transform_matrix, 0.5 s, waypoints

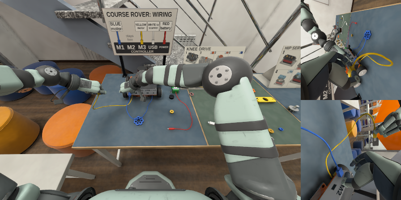R 567 131 115, 48 1 -87, -2 100 0, 11, tips 14 23 91, 14 56 92, 5 36 62, -9 34 55. L 503 260 175, 49 1 -87, -2 100 0, 6, tips 15 -26 90, 16 -51 91, 5 -38 53, -9 -36 47. Base. Head 0 49. Camera 133 2 547, 66 0 -75, 0 -100 0
right matrix: -0.874 -0.016 0.485 0.567 -0.012 1.000 0.010 0.131 -0.485 0.003 -0.874 0.115; gripper: 0.011; thumb: 0.014 0.023 0.091; index: 0.014 0.056 0.092; middle: 0.005 0.036 0.062; ring: -0.009 0.034 0.055
left matrix: -0.874 -0.015 0.485 0.503 -0.011 1.000 0.011 0.260 -0.485 0.004 -0.874 0.175; gripper: 0.006; thumb: 0.015 -0.026 0.090; index: 0.016 -0.051 0.091; middle: 0.005 -0.038 0.053; ring: -0.009 -0.036 0.047
base: 0.000 0.000 0.000
head: 0.000 0.850

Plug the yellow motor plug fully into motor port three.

right matrix: -0.873 0.037 0.486 0.544 0.033 0.999 -0.016 0.073 -0.486 0.002 -0.874 0.150; index: 0.014 0.057 0.091; ring: -0.009 0.034 0.056
left matrix: -0.874 -0.015 0.485 0.503 -0.011 1.000 0.012 0.260 -0.485 0.005 -0.874 0.175; gripper: 0.000; thumb: 0.015 -0.033 0.088; index: 0.017 -0.043 0.086
